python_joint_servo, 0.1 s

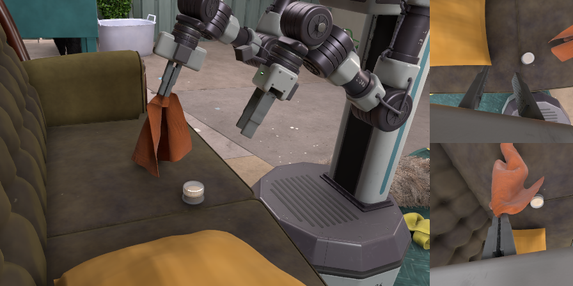R joints 24 -9 -20 97 -13 -99 133, 570 -7 639, 39 10 -91, -91 16 -37, 2. L joints 3 0 0 129 0 -105 -20, 468 215 640, 46 1 -89, -30 -94 -16, 47. Torso joints 514. Camera 781 780 926, -37 -82 -44, -92 38 7
right.servo_j([0.424, -0.150, -0.348, 1.699, -0.235, -1.735, 2.315])
right.gripper.move(0.002)
left.servo_j([0.054, 0.008, 0.005, 2.248, 0.001, -1.826, -0.353])
left.gripper.move(0.047)
torso.move(0.514)

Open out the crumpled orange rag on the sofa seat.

right.servo_j([0.365, -0.151, -0.388, 1.932, -0.311, -1.848, 2.215])
right.gripper.move(0.005)
left.servo_j([0.054, 0.009, 0.004, 2.248, 0.000, -1.825, -0.351])
